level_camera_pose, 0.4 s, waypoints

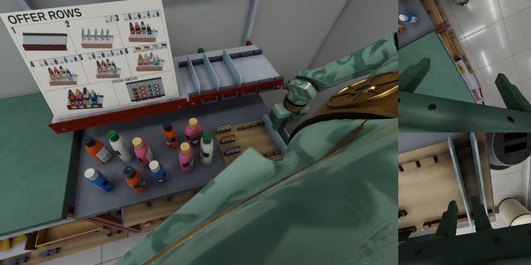R 314 566 405, 1 100 1, 97 -1 26, 24. L -474 105 -103, -1 100 0, -40 0 -92, 110. Base. Head -41 56. Camera 1455, 0 83 55, 100 0 0
R578641351501600501597499526024 L381526224499600500460500408110 B500500500 E500500

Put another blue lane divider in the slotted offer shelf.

R578652351
